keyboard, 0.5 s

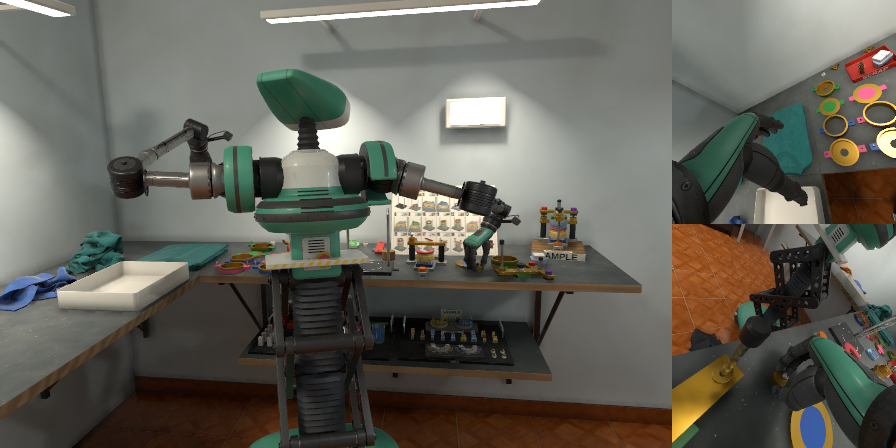R 481 498 1730, -1 100 1, -91 0 -42, 16, tips 15 29 124, 24 61 126, 6 59 125, -10 40 60, -21 40 54. L -464 188 1811, -1 100 -1, 16 0 -99, 96, tips 15 12 123, 21 -106 124, 4 -106 125, -13 -107 122, -28 -104 102. Base. Camera 523, -1 19 98, 100 3 0

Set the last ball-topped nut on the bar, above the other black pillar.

R> a7 r64 w8 q3 x15 thumb -1 -7 3 index 0 3 2 middle 0 3 1 ring 0 1 -2 little -1 2 -3
